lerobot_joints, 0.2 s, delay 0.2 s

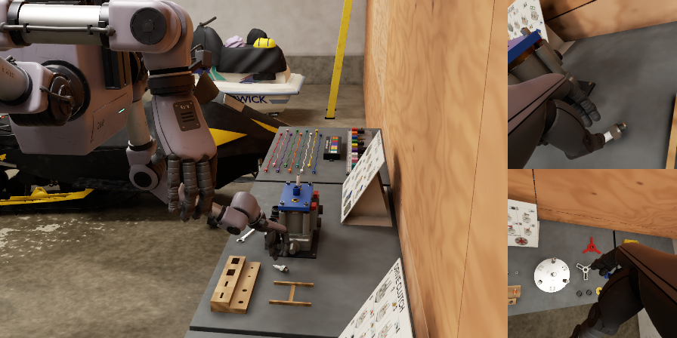R joints 1 118 97 -71 82 -137, 377 -456 1452, -40 23 -89, 71 -54 -46, 96, tips 15 -12 123, 26 105 124, 5 106 125, -16 106 122, -40 102 103. L joints -5 15 66 -18 -32 71, 411 452 856, 13 -11 -98, -66 -75 0, 18, tips 15 -30 124, 22 -64 126, 5 -63 125, -11 -41 66, -27 -37 59. Torso joints 698. Base. Camera 620 -1225 1753, -16 93 -33, 99 16 -2
{"right_j1.pos": 0.7, "right_j2.pos": 118.3, "right_j3.pos": 97.2, "right_j4.pos": -70.5, "right_j5.pos": 82.0, "right_j6.pos": -137.3, "right_grip.pos": 100, "right_thumb_x.pos": 15.1, "right_thumb_y.pos": -12.1, "right_thumb_z.pos": 123.1, "right_index_x.pos": 25.9, "right_index_y.pos": 105.4, "right_index_z.pos": 124.4, "right_middle_x.pos": 5.0, "right_middle_y.pos": 106.3, "right_middle_z.pos": 125.3, "right_ring_x.pos": -16.1, "right_ring_y.pos": 106.2, "right_ring_z.pos": 121.7, "right_little_x.pos": -39.7, "right_little_y.pos": 102.0, "right_little_z.pos": 103.2, "left_j1.pos": -5.2, "left_j2.pos": 14.9, "left_j3.pos": 65.8, "left_j4.pos": -18.0, "left_j5.pos": -31.7, "left_j6.pos": 70.6, "left_grip.pos": 19, "left_thumb_x.pos": 14.9, "left_thumb_y.pos": -30.1, "left_thumb_z.pos": 124.2, "left_index_x.pos": 21.9, "left_index_y.pos": -63.7, "left_index_z.pos": 125.6, "left_middle_x.pos": 5.0, "left_middle_y.pos": -63.2, "left_middle_z.pos": 125.2, "left_ring_x.pos": -11.3, "left_ring_y.pos": -40.5, "left_ring_z.pos": 66.4, "left_little_x.pos": -27.0, "left_little_y.pos": -37.4, "left_little_z.pos": 59.2, "t1.pos": 697.6, "forward.pos": 0.0, "left.pos": 0.0, "turn_left.pos": 0.0}

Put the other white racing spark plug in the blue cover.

{"right_j1.pos": 0.7, "right_j2.pos": 118.3, "right_j3.pos": 97.2, "right_j4.pos": -70.5, "right_j5.pos": 82.0, "right_j6.pos": -137.4, "right_grip.pos": 100, "right_thumb_x.pos": 15.0, "right_thumb_y.pos": -12.0, "right_thumb_z.pos": 123.1, "right_index_x.pos": 25.9, "right_index_y.pos": 105.4, "right_index_z.pos": 124.4, "right_middle_x.pos": 5.0, "right_middle_y.pos": 106.3, "right_middle_z.pos": 125.3, "right_ring_x.pos": -16.1, "right_ring_y.pos": 106.2, "right_ring_z.pos": 121.8, "right_little_x.pos": -39.7, "right_little_y.pos": 102.0, "right_little_z.pos": 103.2, "left_j1.pos": -1.3, "left_j2.pos": 13.7, "left_j3.pos": 53.6, "left_j4.pos": -25.4, "left_j5.pos": -24.2, "left_j6.pos": 77.5, "left_grip.pos": 11, "left_thumb_x.pos": 14.9, "left_thumb_y.pos": -35.1, "left_thumb_z.pos": 124.2, "left_index_x.pos": 20.9, "left_index_y.pos": -57.7, "left_index_z.pos": 125.6, "left_middle_x.pos": 5.0, "left_middle_y.pos": -58.2, "left_middle_z.pos": 125.2, "left_ring_x.pos": -11.4, "left_ring_y.pos": -40.5, "left_ring_z.pos": 66.6, "left_little_x.pos": -27.0, "left_little_y.pos": -37.4, "left_little_z.pos": 58.9, "t1.pos": 697.6, "forward.pos": 0.0, "left.pos": 0.1, "turn_left.pos": 0.0}
